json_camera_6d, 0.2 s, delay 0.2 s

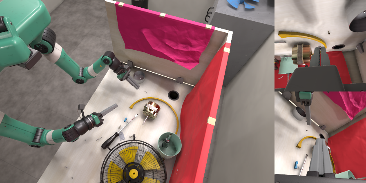R -116 75 881, 72 -45 53, 59 -2 -81, 0. L -1 -29 1041, 65 63 42, 48 -77 42, 2. Base. Camera 1714, 0 -50 -86
{"right": {"position": [-0.116, 0.075, 0.881], "rotation": [-0.371, -0.895, -0.248, 0.589, -0.021, -0.808], "gripper": 0.000}, "left": {"position": [-0.001, -0.029, 1.041], "rotation": [-0.587, 0.071, 0.807, 0.482, -0.769, 0.419], "gripper": 0.002}, "base": [0.000, 0.000, 0.000]}

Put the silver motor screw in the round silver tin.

{"right": {"position": [-0.116, 0.075, 0.881], "rotation": [-0.371, -0.895, -0.247, 0.589, -0.021, -0.808], "gripper": 0.000}, "left": {"position": [0.007, -0.112, 1.106], "rotation": [-0.712, 0.095, 0.696, 0.306, -0.850, 0.429], "gripper": 0.000}, "base": [0.000, 0.000, 0.000]}
